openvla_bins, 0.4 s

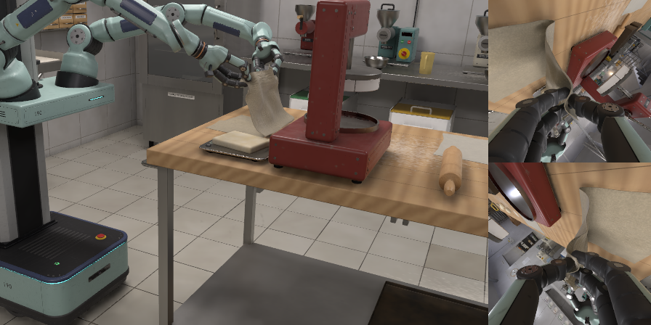R 6 -287 1765, 79 40 47, -60 33 73, 0, tips 0 -3 175, 15 11 174, -15 9 180. L 99 -334 1914, 13 68 -73, 80 -50 -32, 0, tips 0 8 178, 15 -8 179, -15 -6 179. Camera 1384, 5 -94 -33

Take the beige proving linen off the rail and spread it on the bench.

106 148 148 82 96 125 0 128 129 128 128 128 128 128 128 128 106 148 148 151 185 103 0 128 128 128 128 128 128 128 128 128
